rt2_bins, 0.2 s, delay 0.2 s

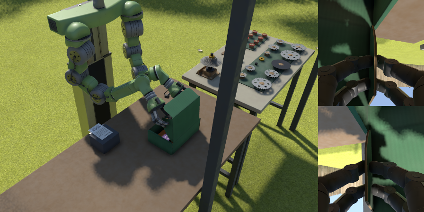R 628 -137 964, 83 -18 -53, 23 97 3, 0, tips 19 -9 143, 18 3 140, -18 5 142, -18 -7 142. L 622 82 963, 82 22 -54, -27 96 -3, 0, tips 18 10 142, 18 -3 139, -18 -6 141, -18 7 141. Base. Camera 1311 -1050 2002, -49 60 -63, 77 64 1

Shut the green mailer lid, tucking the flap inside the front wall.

0 118 128 121 127 101 130 255 128 128 128 128 127 128 128 128 128 128 128 128 118 128 121 130 102 126 255 128 128 128 128 129 127 128 128 128 128 127 127 128 128 128
